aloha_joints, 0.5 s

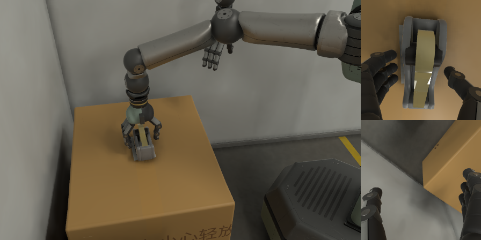R joints 115 -8 -121 74 -63 33 83, 555 72 739, 0 0 -100, 0 100 0, 126, tips 0 -75 145, 23 74 147, 0 74 147, -23 74 147. L joints 87 4 116 49 69 14 -95, 624 458 563, -1 -1 -100, -64 -77 1, 77, tips 0 48 145, 23 -47 147, 0 -46 147, -23 -47 147. Torso joints 486. Camera -49 1143 1362, 47 -64 -60, -80 -60 0
[1.516, 0.064, 2.016, 0.849, 1.201, 0.240, -1.664, 0.61, 0.000, 0.048, 0.145, 0.023, -0.047, 0.147, 0.000, -0.046, 0.147, -0.023, -0.047, 0.147, 2.011, -0.141, -2.114, 1.297, -1.095, 0.576, 1.457, 1.00, 0.000, -0.075, 0.145, 0.023, 0.074, 0.147, 0.000, 0.074, 0.147, -0.023, 0.074, 0.147, 0.486]

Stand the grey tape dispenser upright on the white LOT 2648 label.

[1.718, -0.036, 1.981, 1.115, 1.276, 0.306, -1.787, 0.79, 0.000, 0.059, 0.145, 0.023, -0.058, 0.147, 0.000, -0.057, 0.147, -0.023, -0.058, 0.147, 2.011, -0.141, -2.114, 1.297, -1.094, 0.575, 1.457, 1.00, 0.000, -0.075, 0.145, 0.023, 0.074, 0.147, 0.000, 0.074, 0.147, -0.023, 0.074, 0.147, 0.486]
